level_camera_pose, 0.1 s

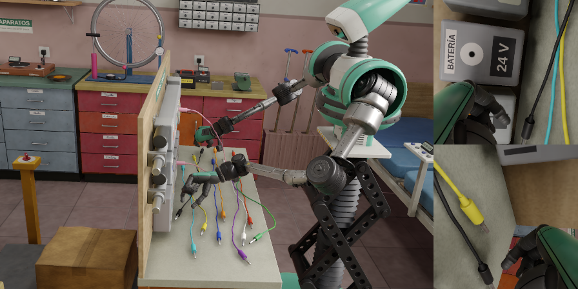R -18 731 1852, 6 73 68, -100 0 8, 17, tips 15 25 124, 15 69 125, 6 44 74, -10 40 66, -21 39 59. L -54 724 1298, -44 71 -55, 88 21 -43, 16, tips 16 -25 124, 15 -69 125, 7 -44 74, -10 -40 66, -21 -39 60. Base. Camera 1590, 2 36 93, 100 -6 0
R495683713506573568400500508017t500500500i500500500m500500500r500500500l500500500 L487681575456571445588521457016t500500500i500500500m500500500r500500500l500500500 B500500500

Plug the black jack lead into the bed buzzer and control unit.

R494683713508573568401501510016i499500500l500501499 L484682575456571445588521457016r500500499
